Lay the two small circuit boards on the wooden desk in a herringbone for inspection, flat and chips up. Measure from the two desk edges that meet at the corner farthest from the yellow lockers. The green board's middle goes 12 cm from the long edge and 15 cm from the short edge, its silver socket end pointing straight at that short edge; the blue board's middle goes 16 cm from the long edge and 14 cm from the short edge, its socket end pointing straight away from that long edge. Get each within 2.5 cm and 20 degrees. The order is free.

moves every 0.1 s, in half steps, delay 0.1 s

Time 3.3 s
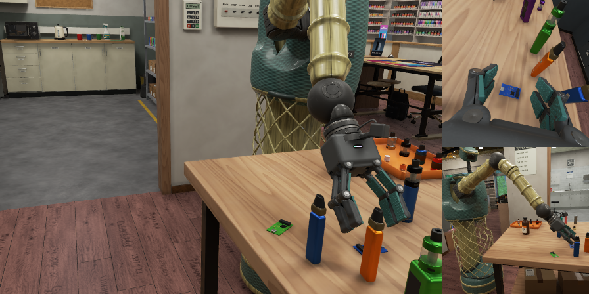C518 R563575393520569430404500472076e559453521

hold
hold
hold
R503500501
hold
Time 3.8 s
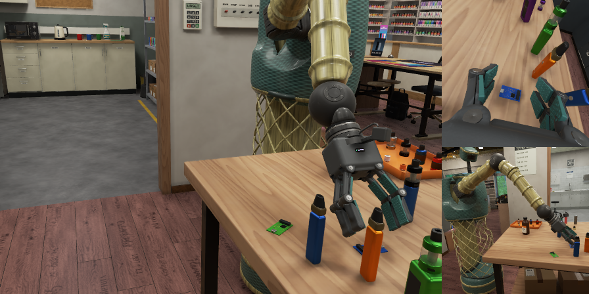C518 R563576392520569430404500472076e559455521

hold
R501498502
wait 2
R503498501500500500497
R502502499
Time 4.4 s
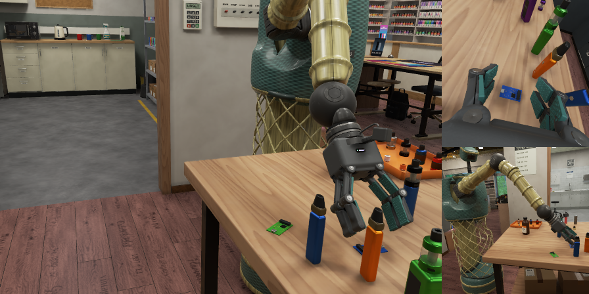C518 R564576392520569430404500472076e559455521

R501508497500500500494
R498510497
R498508497500500500497
R499508498
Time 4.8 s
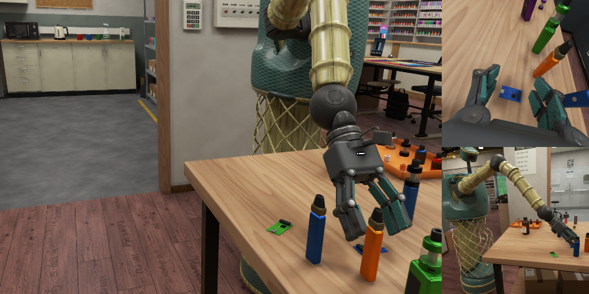C518 R564577392520569430404500472069e559456520

R500508500500500500497e507510496
R500510500
R502510499
R502508499
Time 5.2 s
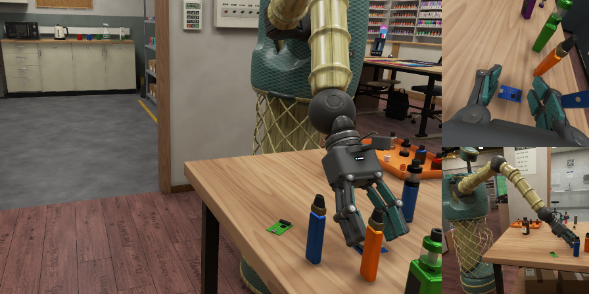C518 R563579391520569430404500472062e560458519

R500508500
R500508500
R500508500
R501498502
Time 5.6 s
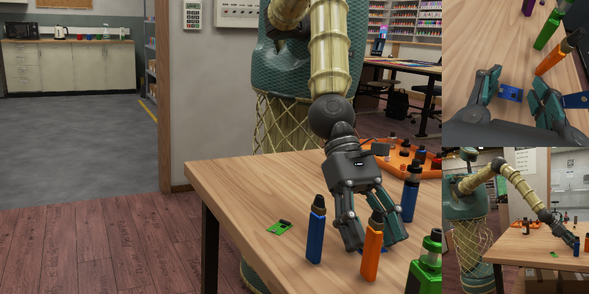C518 R563581391520569430404500472062e560460519

hold
hold
hold
hold
hold
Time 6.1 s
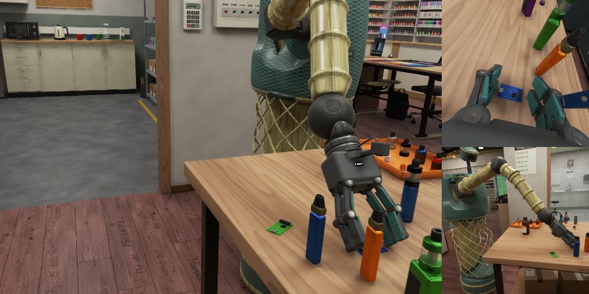C518 R563581391520569430404500472062e560460519

R500506500
R500510500500500500481
R500512500
hold
hold
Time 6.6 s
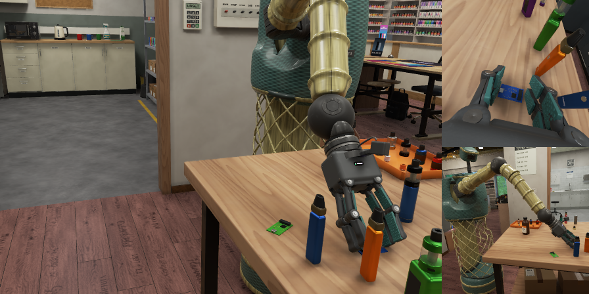C518 R563581391520568430404500472048e559460519

R502512499
R502500499
R500486500
R499466503
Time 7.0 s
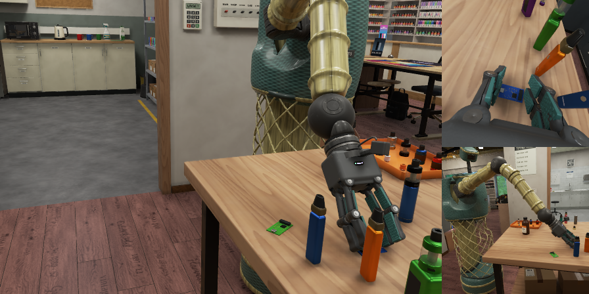C518 R563581391520569430404500472048e559460519

R500454507
R500470507
R499490503
R500502500
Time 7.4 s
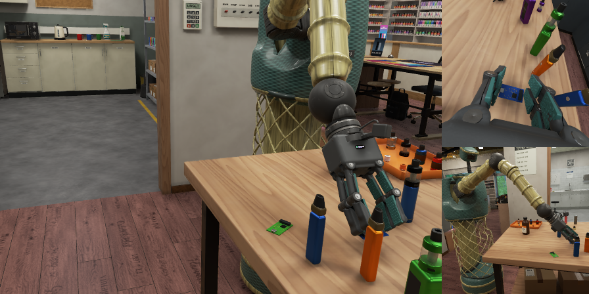C518 R563574392520569430404500472048e558454521

hold
R499496505
R493484523e501476509
R483474543e500454519
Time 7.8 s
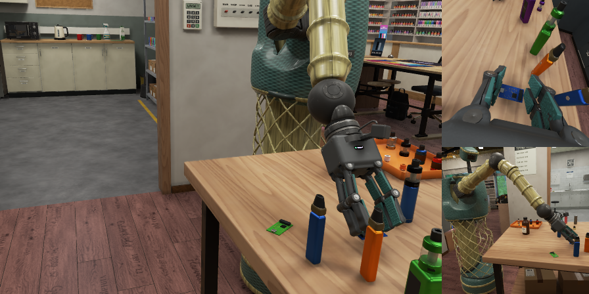C518 R563574393520569430404500472048e558454521

R473468568500498500500e499436526
R465468586e503428533
R463474594502498499500e504432535
R461484598503496501500e503440533
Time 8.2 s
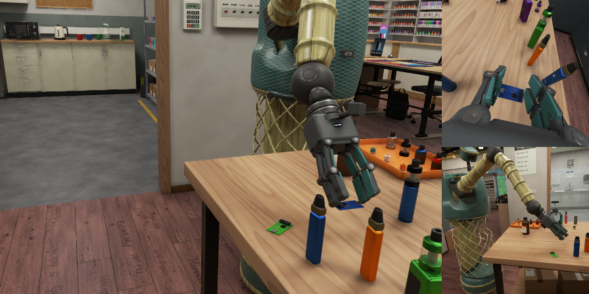C518 R555567411521568430404500471048e559437528

R458490597e501448530
R458494597e498454527
R459498599502496499500e494460525
R459500599
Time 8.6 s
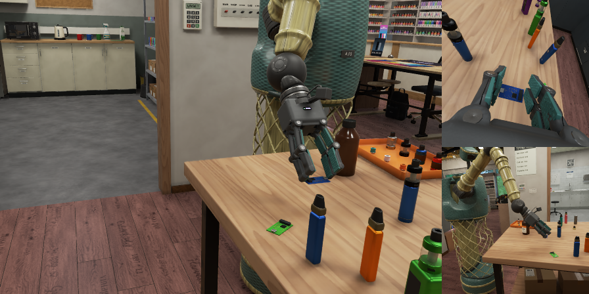C518 R546565430522569431405500469048e560429533

R459504599500496500500
R458506597
R458512597502496499500e484484512
R460518596e482492506
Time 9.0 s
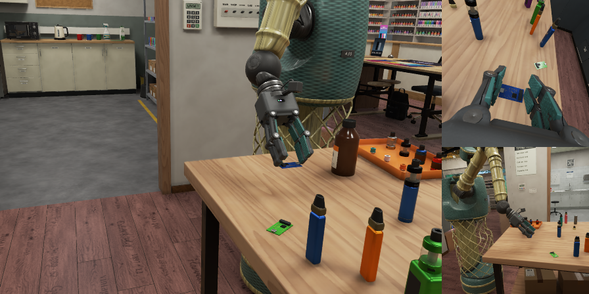C518 R536567454524568431406500466048e557421538

R462530593
R466538583500498500500
R471542569
R478540553
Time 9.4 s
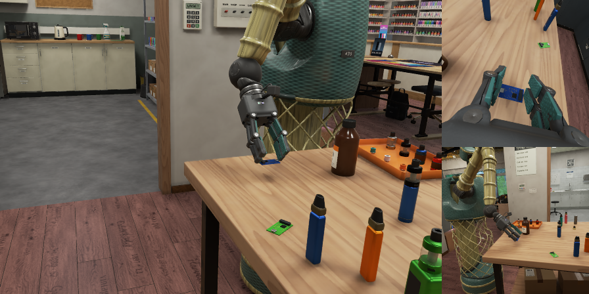C518 R529573471525568432406500465048e553423537

R487536533
R496532516501498502500
R499522505
R498510501500500500510
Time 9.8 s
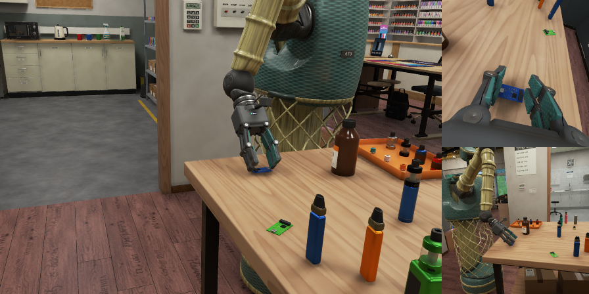C518 R526581477525569432407500464048e550428534

R501502502500500500505
R501500502
hold
hold
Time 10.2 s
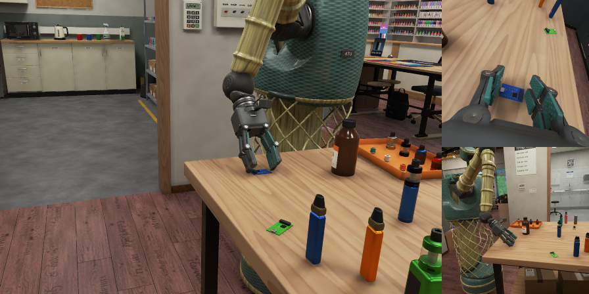C518 R526582477526569432407500464053e549429533

hold
R500492500500500500504e507496503
R501482497e507486508
R502468487e502476515
R502456473500498500500e499468522
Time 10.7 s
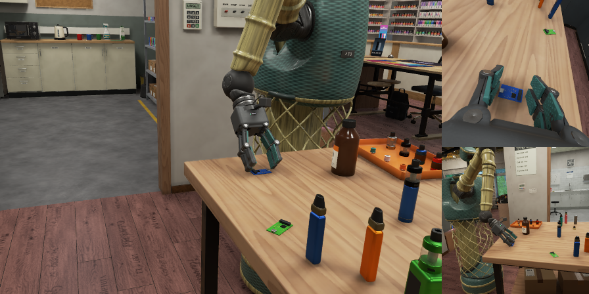C518 R526580477526569432407500464057e550428534

R502452445500490500500e489472521
R502454422500482500505e478482513
R501464408500478500500e474498504
R503474403500476500500e476516491
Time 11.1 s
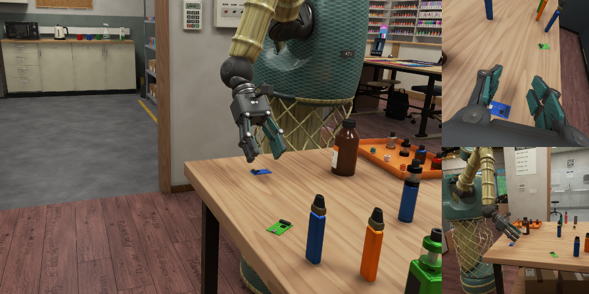C518 R526570465531569434409500458062e548422538

R502482398500476500500e482532481
R502490398500476500504e487546470
R501498400500476500500e493558465
R501504400500478500500e497570460
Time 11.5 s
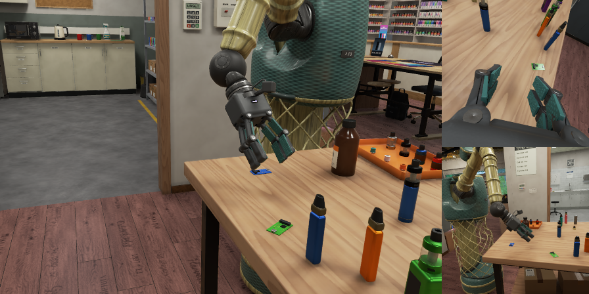C518 R527566443542569442419500441066e544429534

R504514402499478498500e495582456
R505520406497478499500e491588458
R501526420497482499500e490588464
R501528436497486499500
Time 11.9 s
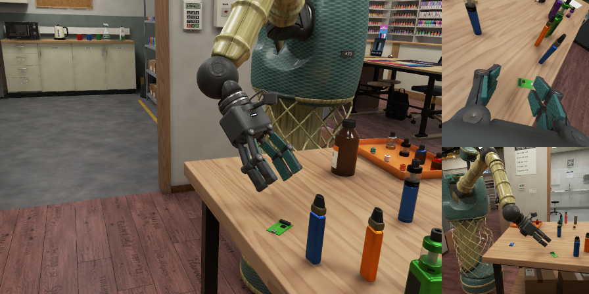C518 R527569421552570451431500428066e543447524

R501524451497492499500
R502518464
R501510483
R502504496
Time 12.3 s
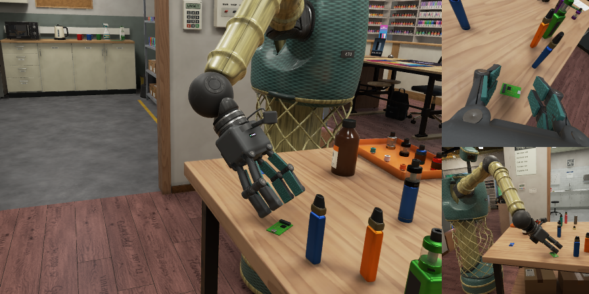C518 R527574409556569454436500423066e541461519

hold
R502500503500500500500
R501500502
hold
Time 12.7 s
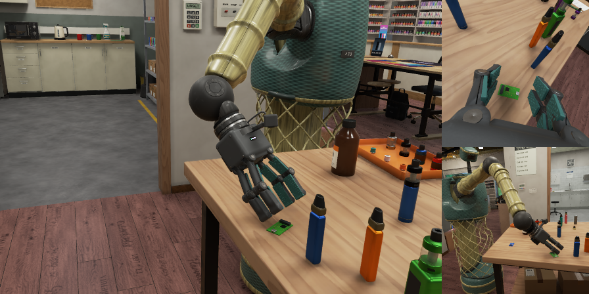C518 R527575408556569454436500423066e541462519

R503502501500500500497
R508514498
R512528493500500500497
R509532495
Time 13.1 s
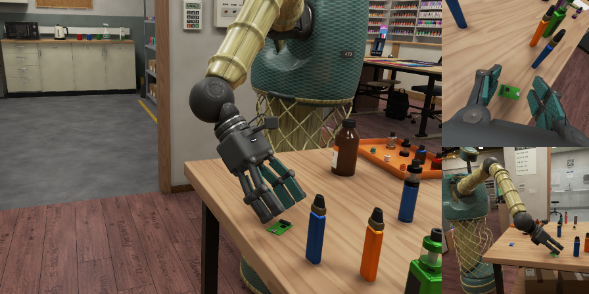C518 R527576408556569454436500423063e541464519

R504528500e503522493
R501516502e504516495
R502512503
R501512502500500500480
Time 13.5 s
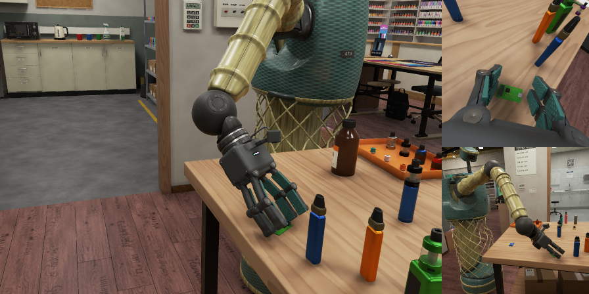C518 R529582407556569454436500423062e541468517

hold
hold
hold
R502508499
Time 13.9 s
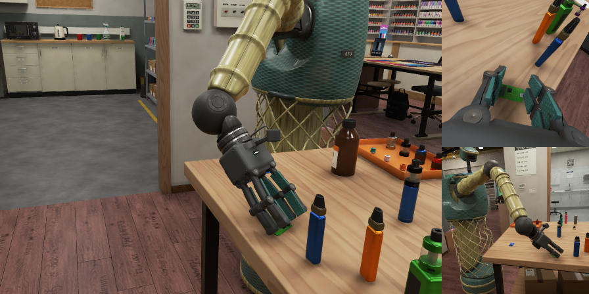C518 R528581407556569453436499423048e541468517

R502496499
R500480500
R497458502
R497456507
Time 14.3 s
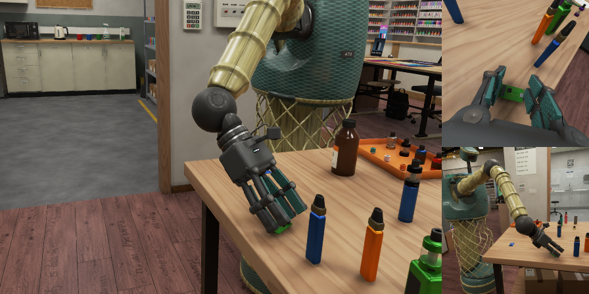C518 R528577407556569454436500423048e541464518

R499474505
R501496502
hold
hold
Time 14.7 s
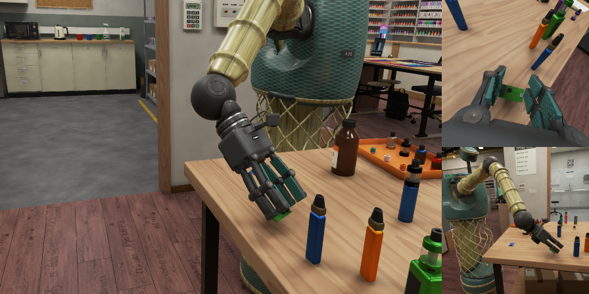C518 R528575408556569454436500423048e541462519

R500480519501506502500e514470508
R497466537502514503500e524440516
R496464540505524504500
R494470536506532506500
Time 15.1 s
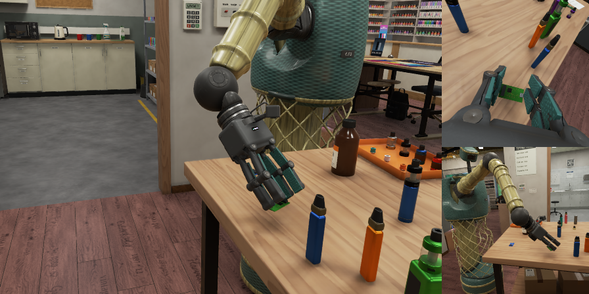C518 R527570412551570450430500428048e543455521

R493474532506536506500
R493476532508536505500
R495476531507536503500e546450522
R495478531505536504500e548456522
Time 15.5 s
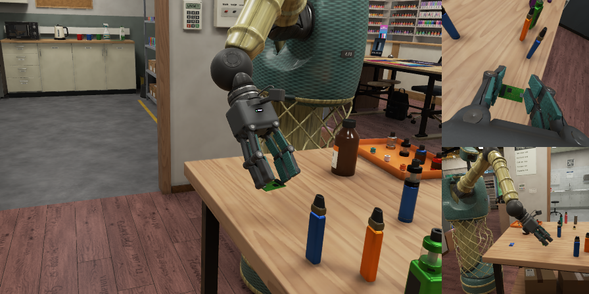C518 R525565420534574442414500450048e550441527

R494480534505536504500e547458523
R494480534507536503500
R493482535505536501500
R494484536504536502500
